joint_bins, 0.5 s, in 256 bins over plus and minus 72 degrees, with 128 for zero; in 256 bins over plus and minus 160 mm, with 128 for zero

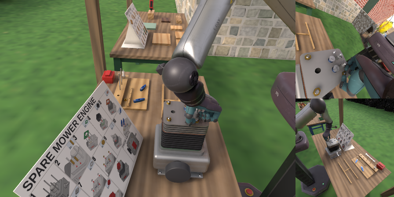R joints 31 59 55 109 129 -86 18, 376 2 214, 0 -1 -100, -82 -58 0, 6, tips 17 32 106, 18 63 108, 6 43 74, -10 40 66, -21 39 59. Torso joints 785. Base. Camera 512 459 628, 3 -81 -59, -100 -6 3

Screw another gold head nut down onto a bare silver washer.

128 128 128 128 128 128 128 0 129 132 128 128 124 128 128 128 128 128 128 128 128 128 128 128 128 128 128
